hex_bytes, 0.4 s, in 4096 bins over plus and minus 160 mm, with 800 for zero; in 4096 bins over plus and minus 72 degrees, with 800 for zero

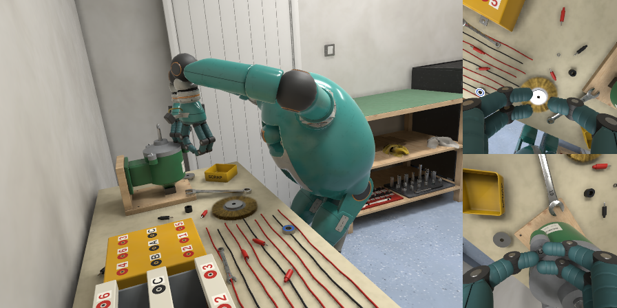R -210 296 1159, -11 99 -3, -30 -6 -95, 0, tips 0 -10 129, 12 11 131, -12 3 128. L -125 263 896, 0 100 0, -67 0 74, 17, tips 0 18 130, 12 -17 131, -12 -16 131. Base. Camera 1282, -3 29 96, 99 12 0

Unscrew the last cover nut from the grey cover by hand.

81183B7FA7FC7FF275FFF80081A7F08007F27FF8007E47F2800800800800800800DD8800800800800800800800800800800800800
